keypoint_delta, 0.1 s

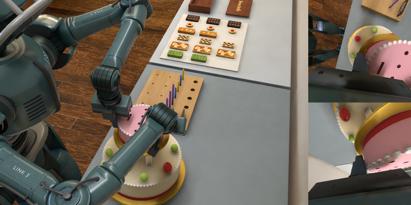R 46 757 747, 11 79 60, -98 -1 20, 0. L -118 758 770, 5 98 17, 98 -1 -21, 0. Base. Camera 1822, 0 66 75, 100 0 0

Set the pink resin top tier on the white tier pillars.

R494506503498500500498500500 L505505499506499499497500501 B500500500
